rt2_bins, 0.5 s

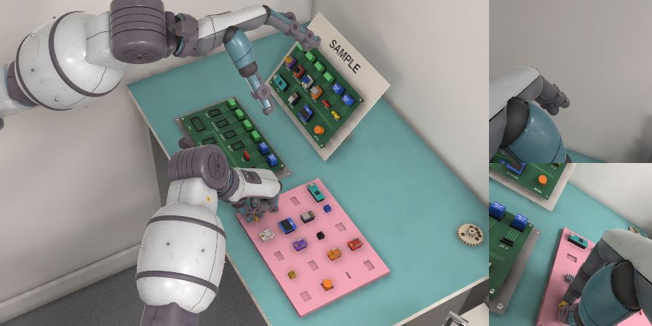R 691 -282 854, 1 -1 -100, 83 -55 1, 0, tips 22 47 153, 24 68 156, 9 54 81. L 710 -326 1266, 21 -72 -66, -97 -10 -21, 119, tips 21 14 152, 30 -130 154, 6 -130 154. Base. Camera 35 -747 1988, 51 38 -77, 60 -80 0

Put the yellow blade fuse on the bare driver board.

0 140 137 146 128 128 128 255 128 128 128 128 128 128 128 128 128 128 128 128 128 128 128 0 128 128 128 128 128 128 128 128 128 128 128 128
